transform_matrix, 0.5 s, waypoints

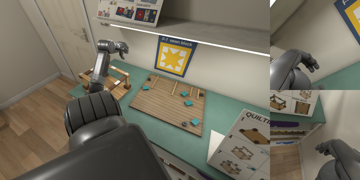R 277 -376 204, -25 4 -97, 95 -16 -26, 96, tips 15 -12 123, 21 106 124, 4 106 125, -13 107 122, -28 104 102. L 305 751 227, 32 27 -91, -69 -58 -42, 37, tips 15 -21 125, 24 -73 126, 6 -73 125, -10 -40 66, -22 -40 59. Base. Head 62 46. Camera 28 72 618, 32 61 -72, 88 -47 0
right matrix: 0.168 0.953 -0.253 0.277 0.986 -0.162 0.044 -0.376 0.000 -0.257 -0.966 0.204; gripper: 0.096; thumb: 0.015 -0.012 0.123; index: 0.021 0.106 0.124; middle: 0.004 0.106 0.125; ring: -0.013 0.107 0.122; little: -0.028 0.104 0.102
left matrix: 0.645 -0.693 0.322 0.305 -0.764 -0.584 0.275 0.751 -0.002 -0.423 -0.906 0.227; gripper: 0.037; thumb: 0.015 -0.021 0.125; index: 0.024 -0.073 0.126; middle: 0.006 -0.073 0.125; ring: -0.010 -0.040 0.066; little: -0.022 -0.040 0.059
base: 0.000 0.000 0.000
head: 1.082 0.800

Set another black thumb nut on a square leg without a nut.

right matrix: 0.168 0.953 -0.253 0.277 0.986 -0.162 0.044 -0.376 0.001 -0.256 -0.967 0.204
left matrix: 0.593 -0.764 0.254 0.431 -0.805 -0.562 0.189 0.660 -0.002 -0.316 -0.949 0.153; gripper: 0.038; index: 0.024 -0.074 0.125
